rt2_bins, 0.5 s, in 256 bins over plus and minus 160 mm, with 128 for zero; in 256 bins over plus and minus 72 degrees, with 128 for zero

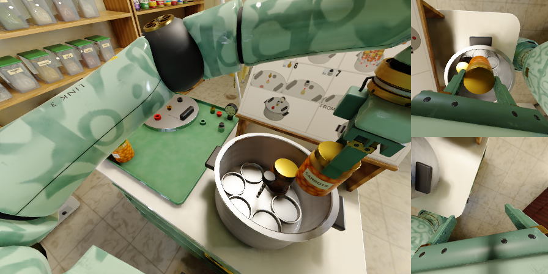R 366 -369 200, 0 1 -100, 42 -91 -1, 110. L 415 -130 258, -1 -1 -100, -93 36 0, 62. Base. Head 21 46. Camera 186 28 473, 65 24 -72, 35 -94 0

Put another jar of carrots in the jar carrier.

0 128 128 128 128 128 128 0 128 127 52 128 128 128 135 128 128 128 128 128
